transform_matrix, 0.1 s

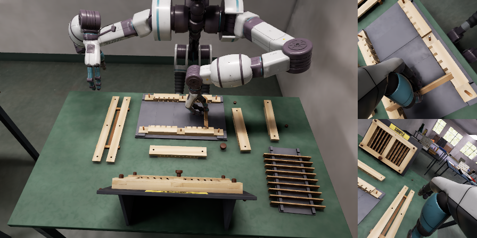R 501 -459 279, 0 0 -100, 100 0 0, 119, tips 21 -14 152, 30 130 154, 6 130 155. L 499 54 57, 2 68 -73, -4 73 68, 0, tips 21 -47 153, 34 -67 155, 8 -68 154. Base. Camera 1410 -53 1055, -64 -2 -76, -3 100 0
right matrix: 0.001 1.000 0.003 0.501 1.000 -0.001 -0.004 -0.459 -0.004 0.003 -1.000 0.279; gripper: 0.119; thumb: 0.021 -0.014 0.152; index: 0.030 0.130 0.154; middle: 0.006 0.130 0.155
left matrix: -0.999 -0.037 0.023 0.499 -0.012 0.735 0.678 0.054 -0.042 0.677 -0.735 0.057; gripper: 0.000; thumb: 0.021 -0.047 0.153; index: 0.034 -0.067 0.155; middle: 0.008 -0.068 0.154
base: 0.000 0.000 0.000

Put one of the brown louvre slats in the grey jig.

right matrix: 0.001 1.000 0.002 0.502 1.000 -0.001 -0.004 -0.459 -0.004 0.002 -1.000 0.279; thumb: 0.021 -0.013 0.152
left matrix: -0.999 -0.043 0.029 0.499 -0.012 0.735 0.678 0.053 -0.051 0.677 -0.734 0.053; thumb: 0.023 -0.064 0.147; index: 0.032 -0.057 0.151; middle: 0.008 -0.060 0.150
